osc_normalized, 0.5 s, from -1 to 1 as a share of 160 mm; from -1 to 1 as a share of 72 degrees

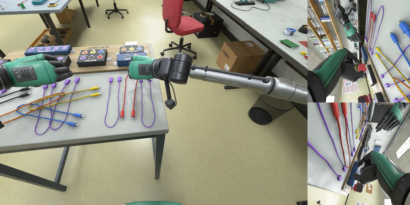R 598 56 60, 82 11 -56, -10 99 5, 13, tips 15 27 124, 15 66 125, 6 44 75, -10 40 66, -22 39 60. L 517 294 112, 83 2 -56, -10 99 -12, 12, tips 15 -27 124, 15 -66 125, 6 -44 75, -10 -40 66, -21 -39 60. Base. Head 0 40. Camera 163 0 398, 64 0 -77, 0 -100 0

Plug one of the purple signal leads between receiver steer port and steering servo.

[0.000, 0.000, 0.000, 0.000, 0.000, 0.000, 0.73, 0.000, 0.000, 0.000, 0.000, 0.000, 0.000, 0.000, 0.000, 0.000, 0.000, 0.000, 0.000, 0.000, 0.000, 0.000, 0.250, -0.137, 0.027, -0.042, -0.005, 0.001, 0.74, 0.000, 0.000, 0.000, 0.000, 0.000, 0.000, 0.000, 0.000, 0.000, 0.000, 0.000, 0.000, 0.000, 0.000, 0.000, 0.000, 0.000, 0.000, 0.000, 0.000]
